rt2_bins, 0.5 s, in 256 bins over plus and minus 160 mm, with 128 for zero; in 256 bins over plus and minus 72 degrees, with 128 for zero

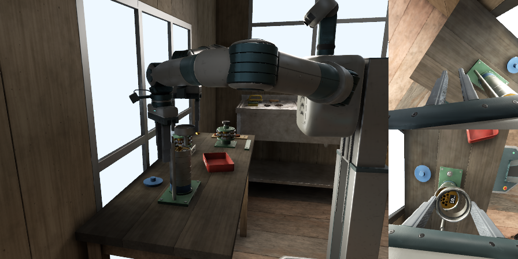R 582 131 1071, -1 0 -100, -100 8 1, 85. L 604 361 1029, 0 0 -100, 65 -76 0, 28. Base. Camera 353 1205 1323, 17 -96 -23, -98 -17 -1

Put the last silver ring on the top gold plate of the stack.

0 136 134 102 128 128 128 105 128 128 128 128 128 128 199 128 128 128
